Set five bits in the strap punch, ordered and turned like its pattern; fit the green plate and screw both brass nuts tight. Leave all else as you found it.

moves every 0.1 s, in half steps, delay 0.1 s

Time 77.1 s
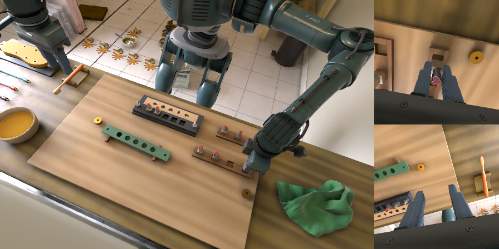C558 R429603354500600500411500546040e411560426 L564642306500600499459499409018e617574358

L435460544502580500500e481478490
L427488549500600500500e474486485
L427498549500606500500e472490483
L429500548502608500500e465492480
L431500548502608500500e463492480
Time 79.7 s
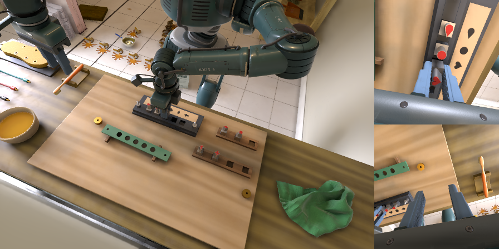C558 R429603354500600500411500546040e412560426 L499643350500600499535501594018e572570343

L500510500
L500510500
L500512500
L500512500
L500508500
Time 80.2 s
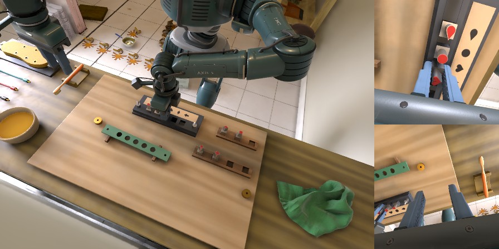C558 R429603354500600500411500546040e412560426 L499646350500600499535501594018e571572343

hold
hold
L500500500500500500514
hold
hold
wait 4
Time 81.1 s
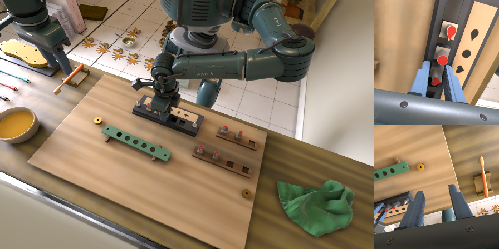C558 R429603354500600500411500546040e412560426 L499647350500600499535501594028e571572343

hold
L500498500
L500484500
L504466498500498500500
L527452493500478500500e533470506
L557446487500454500500e562466511
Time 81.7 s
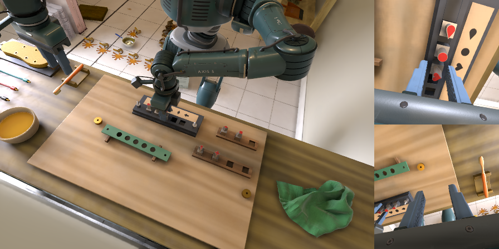C558 R429603354500600500411500546040e412560426 L499644350500600499535501594032e572571343

L583462482500428500500e586476516
L596484479500410500500
L602496478500402500500
L604498478500398498500
L602500476502400498500e595510539
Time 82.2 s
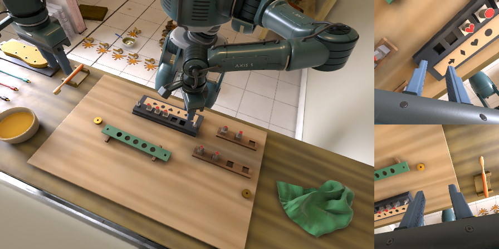C558 R429603354500600500411500546040e411560426 L521636345500600499467501595032e595567348

L600502476500402500500e590514546
L592504479500416500500e582520547
L579508485500436498500e563520541
L553512488500462498500
L529516493500486500500
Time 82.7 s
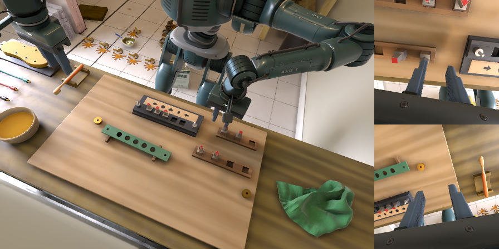C558 R429603354500600500411500546040e411560426 L547636339500600499409500541032e618571360

L514510496
hold
L500500500500500498500
hold
hold
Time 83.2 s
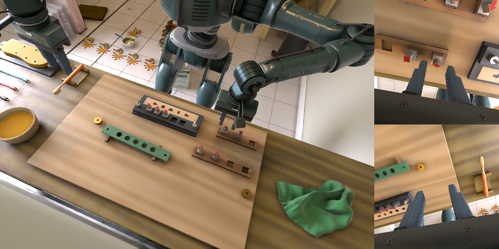C558 R429603354500600500411500546040e412560426 L551638338500600499406500535032e621573362

L500512500
L500526500
L498538500
L498544500500500502500
L500538500
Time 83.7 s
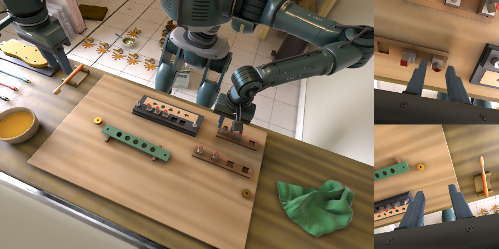C558 R429603354500600500411500546040e411560426 L551643338501600499406501535032e620574361

L502526500
L500514500
hold
hold
hold
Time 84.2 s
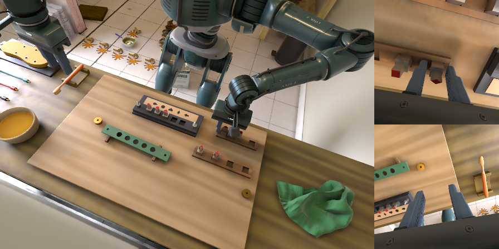C558 R429603354500600500411500546040e411560426 L550650338500600500406500535032e620576360

L500500500500500500481
hold
hold
hold
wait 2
L500490500500500500494
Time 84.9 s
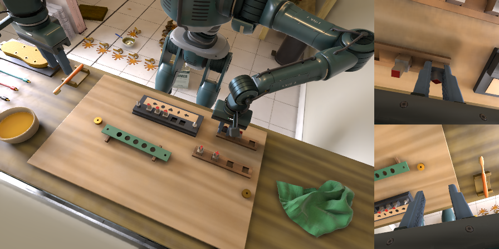C558 R429603354500600500411500546040e411560426 L550650338500600500406500535018e620576360

L500470500
L490446501500510500500
L472424505500526500500
L447430510500552500500e461462476
L423458515500582500500e435460461
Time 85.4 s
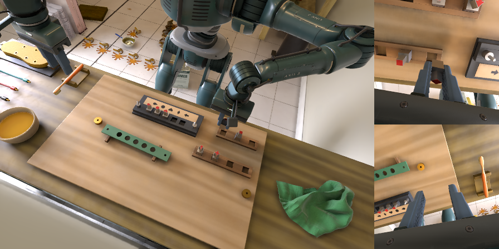C558 R429603354500600500411500546040e412560426 L546637339499600499412500548018e619573360

L410484519500600500500e418468455
L404496519500606500500
L402502519500610500500
L404504519500608502500
L410514521500596502500e412498474
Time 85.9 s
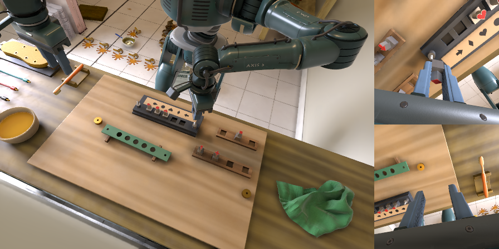C558 R429603354500600500411500546040e411560426 L521634344500600500488501599018e598566349

L421530517500574502500
L443540511500548502500
L472538505500520502500
L494528501
L502514500
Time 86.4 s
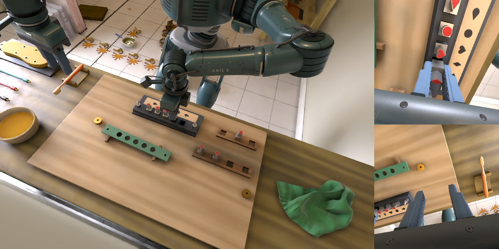C558 R429603354500600500411500546040e412560426 L506642348499600500536500593018e580569344

hold
hold
hold
L500500498500500498500
L500502498498500498500
L500506500498500498500
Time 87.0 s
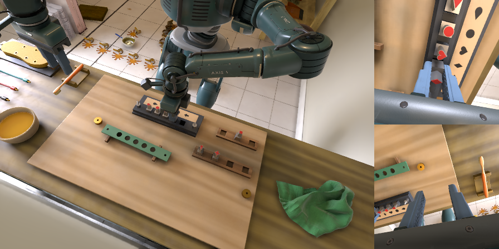C558 R429603354500600500411500546040e412560426 L506643347500600500536500593018e579570344

L500508502
L500510500
L500512500
L500512500
L500510500
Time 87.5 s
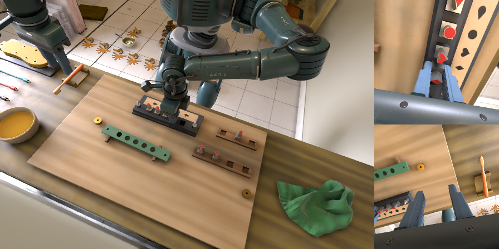C558 R429603354500600500411500546040e412560426 L506646347500600499536501593018e579571344

L500508500
hold
L500500500
hold
hold
L500500500500500500514
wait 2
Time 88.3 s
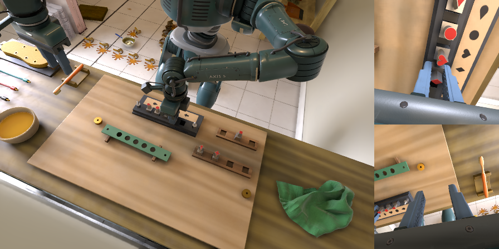C558 R429603354500600500411500546040e412560426 L506647347500600499536501593022e578572343

hold
L500490500
L500470500
L504442496500506500500
L509414487500518500500e517460510
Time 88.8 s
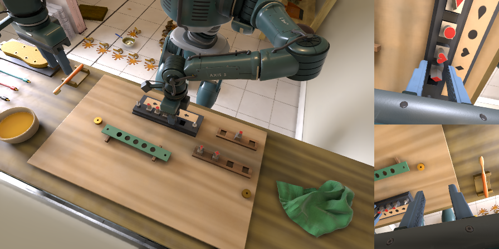C558 R429603354500600500411500546040e412560426 L506645347500600499536501593032e579571344

L523418471500544500500e532464512
L537446451502578500500e544486511
L547478440502602498500
L553492433502612500500
L553500433502612500500
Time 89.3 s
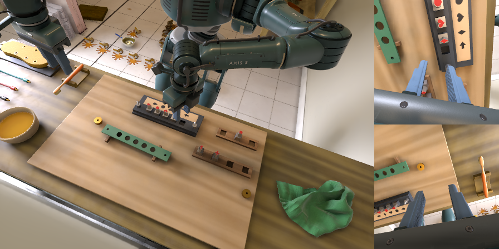C558 R429603354500600500411500546040e411560426 L514628338500600499578500562032e588566346

L551504434500610500500e535514508
L549518438500602500500e529514507
L544536445500580500500e521518504
L532546460500552500500e512522501
L514542482498524500500
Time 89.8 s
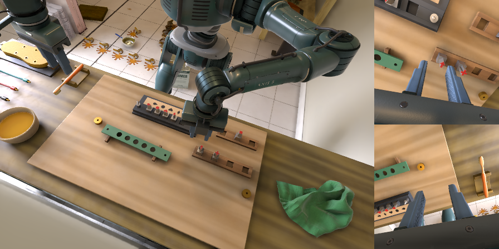C558 R429603354500600500411500546040e411560426 L527632321500600500597500474032e597571348

L504530496
hold
L500502500
hold
hold
L500524502
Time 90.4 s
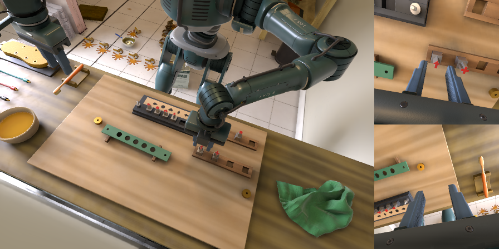C558 R429603354500600500411500546040e411560426 L529638318500600499593500464032e598574348

L500546504
L500554502502500500500
L500544500
L498526500
hold
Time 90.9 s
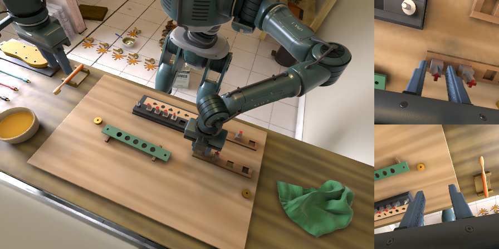C558 R429603354500600500411500546040e411560426 L529648318500600500593500464032e597578347

L500500500
hold
hold
hold
L500500500500500500481
hold
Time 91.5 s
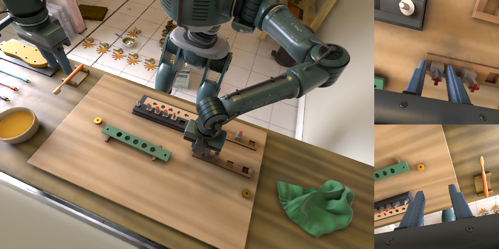C558 R429603354500600500411500546040e411560426 L529649319500600500593500464031e597579347

hold
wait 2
L500500500500500500494
L500488500
L500470500
L493452511500480500500
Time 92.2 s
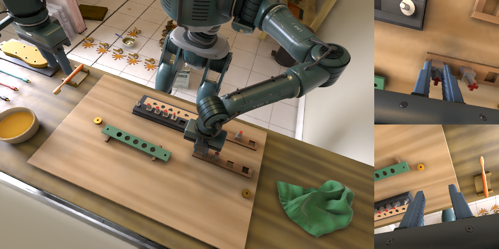C558 R429603354500600500411500546040e411560426 L529648319500600500593500465018e597578347

L481444530500448500500e498470502
L473452545500418500500e492468501
L466472556500402500500
L465490560500394500500
L465498560502392500500e479490494
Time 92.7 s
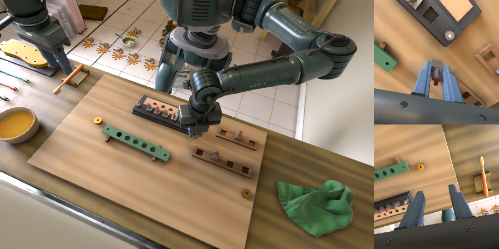C558 R429603354500600500411500546040e411560426 L523637329500600499596500527018e596572347

L465506560502392500500e473488493
L464512558500394500500e467494492
L471520548500416500500e475500493
L483528530500450500500
L492524515500478500500
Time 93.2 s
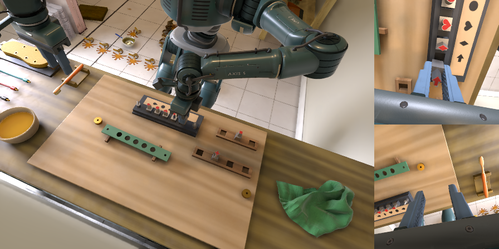C558 R429603354500600500411500546040e411560426 L514640344500600500541500591018e589571345

L496510504500494502500
hold
hold
hold
L500502500
L500504498500500498500
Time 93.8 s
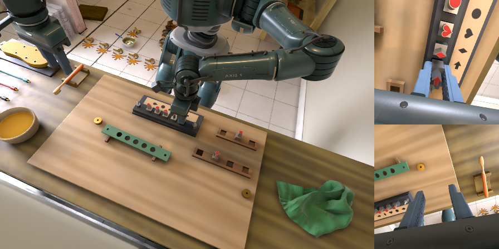C558 R429603354500600500411500546040e411560426 L514643345499600500536501593018e588572345

L500508498
L500510498
L502510500
L502510500
L500512500
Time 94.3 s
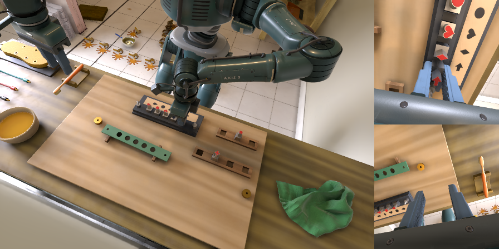C558 R429603354500600500411500546040e411560426 L514645345500600499536501593018e587573345

L500512500
L500508500
hold
hold
L500502500500500500531
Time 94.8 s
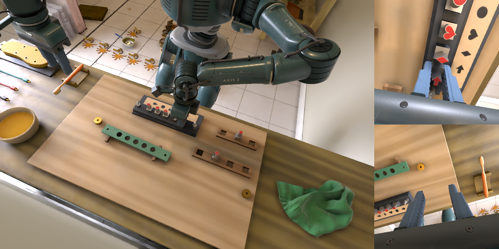C558 R429603354500600500411500546040e411560426 L514647345500600500536500593018e587574344

hold
hold
hold
hold
hold
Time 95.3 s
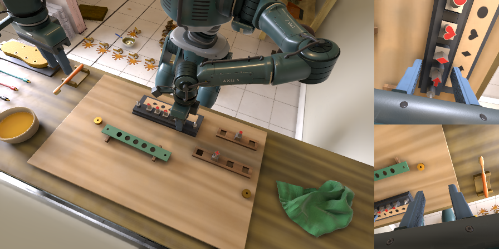C558 R429603354500600500411500546040e411560426 L514647345500600500536500593049e587574344

L500490500
L500474500
L494450497
L483426490e488466503
L459428477e466462500
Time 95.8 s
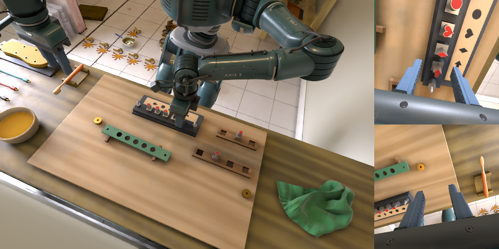C558 R429603354500600500411500546040e411560426 L513640344500600500536501593049e587572345

L427454460500502500500
L405480449500504500500
L397496445500504500500
L401506445500504500500
L401518445498504500500e391516511
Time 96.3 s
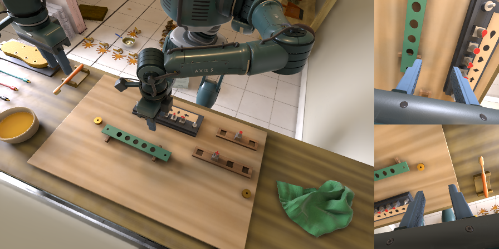C558 R429603354500600500411500546040e411560426 L491631332500600500538500593049e568568344

L421536457498504500500e407526513
L451558474e441536509
L480564486
L493552495
L500530498
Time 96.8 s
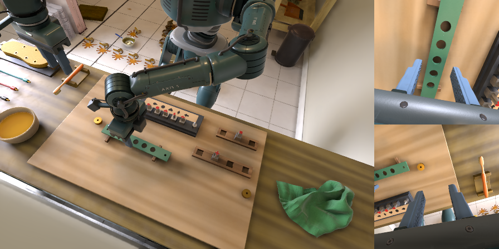C558 R429603354500600500411500546040e411560426 L477642325500600500540500592049e548575346

hold
hold
L500500500
hold
L500508502
L498520502
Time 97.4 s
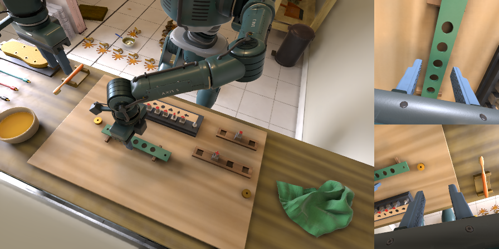C558 R429603354500600500411500546040e411560426 L476645324500600499540500592049e548578346

L498528502
L500528502
L500520502
hold
L500502500
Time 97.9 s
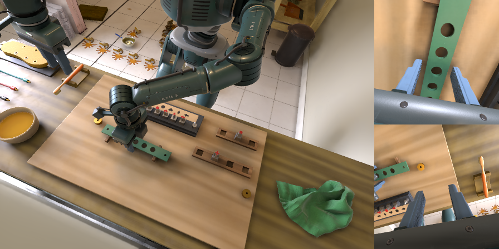C558 R429603354500600500411500546040e411560426 L476651325500600500540500592049e547581346

hold
hold
L500500500500500500479
hold
hold
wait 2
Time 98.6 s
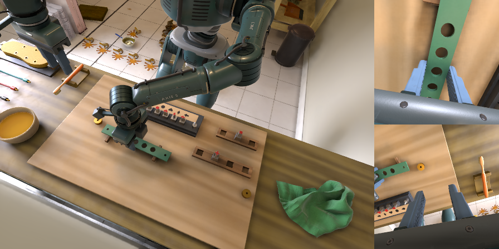C558 R429603354500600500411500546040e411560426 L476651325500600500540500592034e547581346

hold
L500490500500500500493
L500476500
L500450502
L505424507e514454500
L523422526500498500500
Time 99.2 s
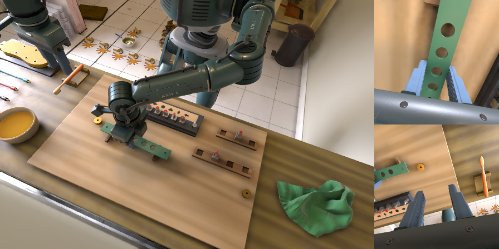C558 R429603354500600500411500546040e411560426 L476646325500600500540500592034e548579346

L548442553500496500500
L565468573500496500500
L572488580500496500500e576478493
L567502577e568480498
L558510568502498500500
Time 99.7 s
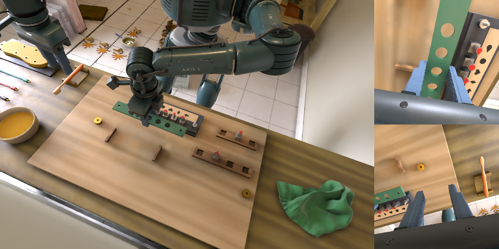C558 R429603354500600500411500546040e412560426 L489633339499600498537502593034e564568344

L542516548502498498500
L524522529
L510518513
hold
L502500500
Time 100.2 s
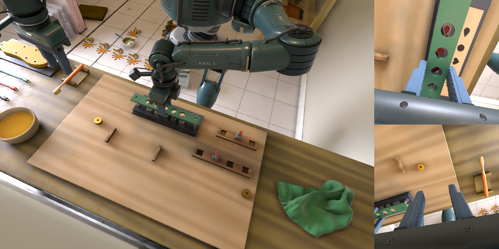C558 R429603354500600500411500546040e411560426 L499638350500600499536501593034e572568344

hold
hold
L500502500500498502500
L500506500
L502508500
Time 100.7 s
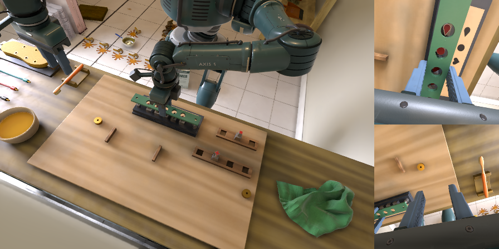C558 R429603354500600500411500546040e411560426 L499638350500600499536501593034e573569344

L500510500
L500510500
L500510500
L500510500
L500508500
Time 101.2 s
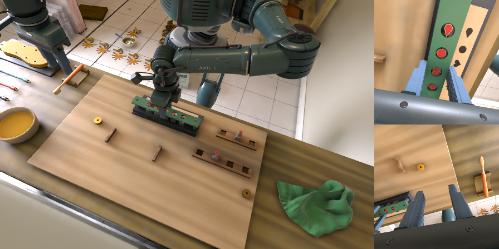C558 R429603354500600500411500546040e411560426 L499641350499600499535501594034e573570343

L500508500
L500510500
L500510500
L500510502
hold
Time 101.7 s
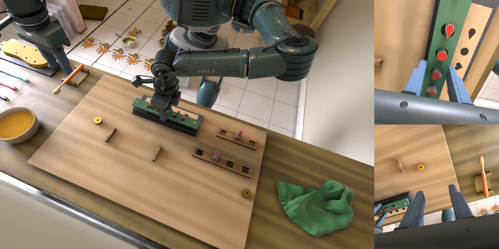C558 R429603354500600500411500546040e411560426 L499644350499600499535501594034e572572343

L500500500
hold
hold
L500502500500500500512
hold
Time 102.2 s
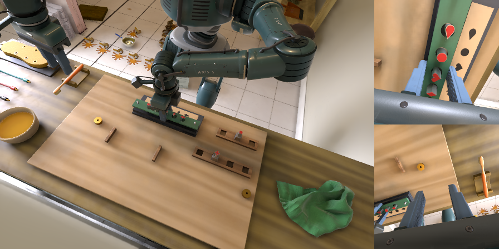C558 R429603354500600500411500546040e411560426 L499645350500600499535501594035e572572343

hold
hold
R502504500 L500496500
R505520495 L500482500
R513542488500498500500 L504464496
R524576481500492500500 L522448479500492500500e531472506
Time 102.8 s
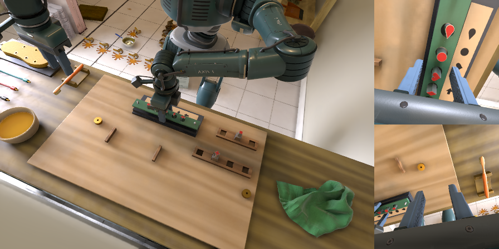C558 R429604354500600500411500546040e411561425 L499644350500600499535501594046e572572343

R533602474498486500500 L543442457500480500500e553468510
R539618471500482500500 L565458436500462500500
R537618472500482500500 L582482422500448500500
R530614478500486498500 L589496413500438500500
R518600486498490498500 L588500411500434500500e569506518
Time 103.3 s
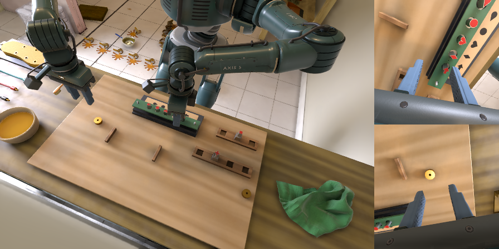C558 R438631347500600501406500535040e414573418 L512633337499600499510501599046e587567346

R505572493 L585500416500436500500e554504518
R502548498 L587498413500436498500e548508517
R500522500 L587500415500436498500e538510514
L589500413500434500500e532508512
L587500413500436500500e521506510
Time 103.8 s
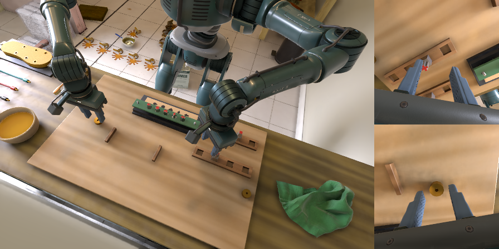C558 R440649346500600500405501531040e416582416 L536633313500600500451500587046e602570350

R500498500 L587502415500438500500e510508503
L585508416500444500500e504508502
L581520420498454498500
L558544443498474498500
L531562468
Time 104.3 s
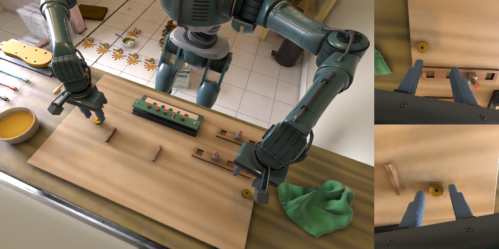C558 R440649346500600499405501531040e416582416 L560634290499600500413499549046e604572351

L511558487500498500500
L502542496
L498520500
hold
hold
